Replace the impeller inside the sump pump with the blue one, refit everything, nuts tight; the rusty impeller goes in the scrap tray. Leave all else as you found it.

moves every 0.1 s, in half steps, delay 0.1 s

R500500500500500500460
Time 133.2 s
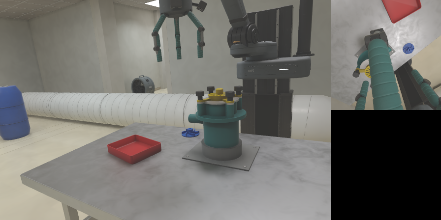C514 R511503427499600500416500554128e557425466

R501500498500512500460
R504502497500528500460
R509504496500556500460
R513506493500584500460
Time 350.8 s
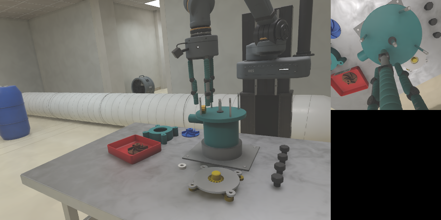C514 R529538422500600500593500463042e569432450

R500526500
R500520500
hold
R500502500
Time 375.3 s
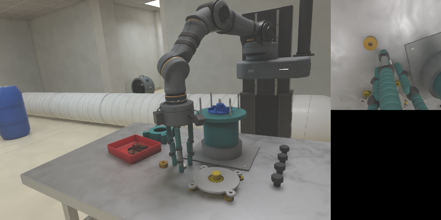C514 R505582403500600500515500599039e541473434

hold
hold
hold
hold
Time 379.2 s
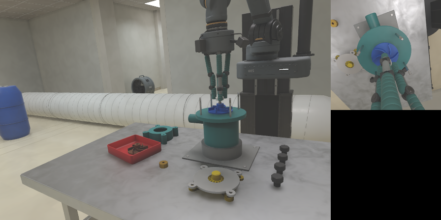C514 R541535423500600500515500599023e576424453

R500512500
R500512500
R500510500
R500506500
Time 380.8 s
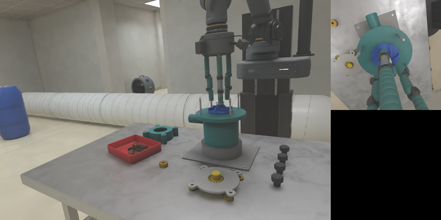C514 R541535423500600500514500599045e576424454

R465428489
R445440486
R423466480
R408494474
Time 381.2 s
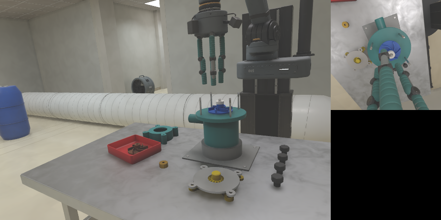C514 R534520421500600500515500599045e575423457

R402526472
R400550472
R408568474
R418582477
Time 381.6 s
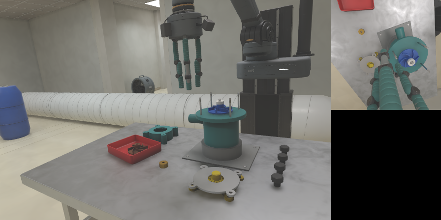C514 R514523415501600501515499599045e557433450

R429592480
R437600482
R447608485
R457612488
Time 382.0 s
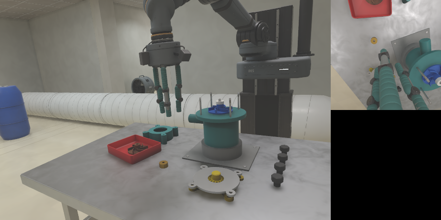C514 R498542410501600501515499599045e542451444

R470610492
R480604495
R488582496
R493560496
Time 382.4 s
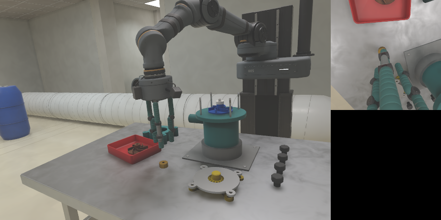C514 R491566409501600501515499599045e534469441

R497538496
R500524500
R500512500
hold
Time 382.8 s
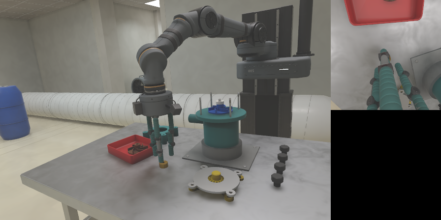C514 R491575408500600500515500599045e532475440

hold
hold
R500514500
R500528500
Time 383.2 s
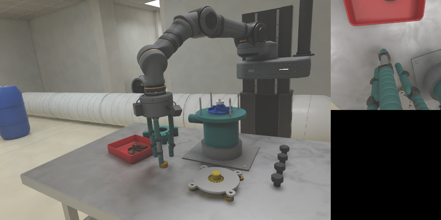C514 R490576408500600500515500599045e532476440

R500530500
R500524500
R500514500
hold
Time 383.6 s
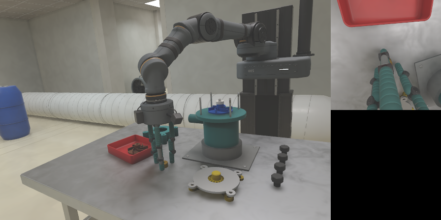C514 R491582408500600500515500599045e532480440

hold
hold
R500500500500500500474
hold
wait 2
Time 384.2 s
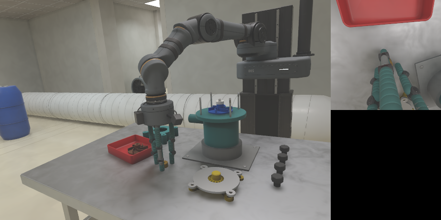C514 R491582408500600500515500599041e532480440

hold
hold
hold
hold
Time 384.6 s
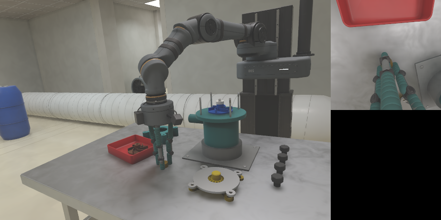C514 R491582408500600500515500599027e532480440

hold
hold
R500498500500498500500
R500486500500486500500
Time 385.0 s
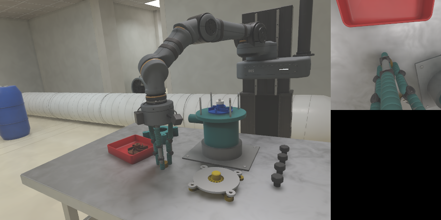C514 R491582408500600500515500599027e532480440

R500470500500470500500
R502442501500446500500
R505416503500426500500
R512396504501414498500
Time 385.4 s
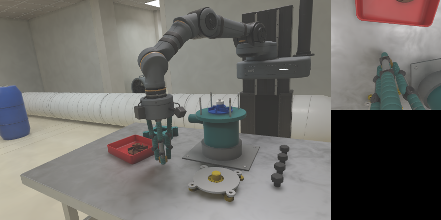C514 R491575408499600500491500600027e532474441

R518386504501408498500
R527384509501406498500
R538386510501406498500
R551392514502406496500
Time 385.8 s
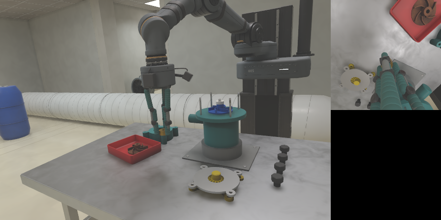C514 R495548410499600499424500565027e539450446

R563400518504406497500
R577412520501406498500
R589426524501406498500
R602448528504406497500
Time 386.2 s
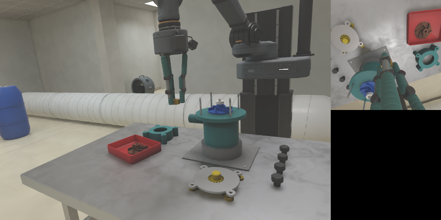C514 R507530413499600499400499509027e548437452

R610470530504404497500
R610498530502406496500e569456532
R600518528502408496500
R575532520501410498500
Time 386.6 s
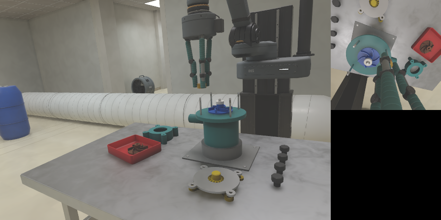C514 R530523419499600499419499441027e564424461

R545536513501418498500
R521530508501442498500
R507520504501466498500
R504510500501484498500
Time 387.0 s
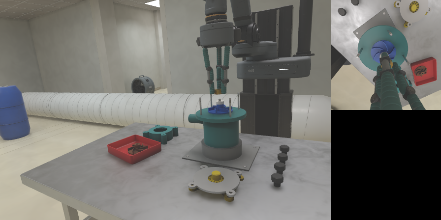C514 R541530423500600500465500406027e568422463

hold
hold
hold
R500502500
R500504500
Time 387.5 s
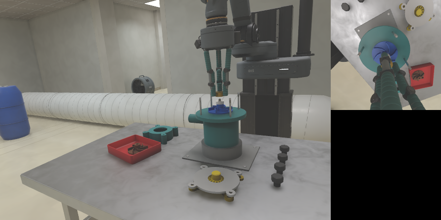C514 R541531423500600500472501404027e567422462

R500508500
R500512500
R500512500
R500510500499504502500
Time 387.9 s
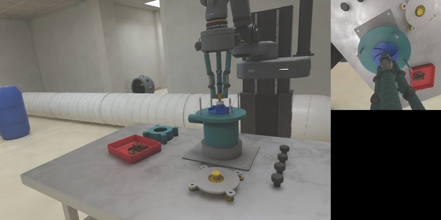C514 R542533423500600501472501404027e567423461

R501506498497522501500
R500502500499546502500
R500502500500578500500
R500502500500606500500
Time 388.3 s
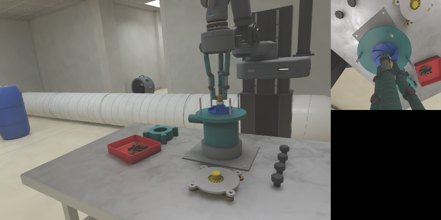C514 R542534423500600500449500414027e567423460

R500502500502618501500
R500502500500618500500
R500502500500618500500
R500502500502618501500
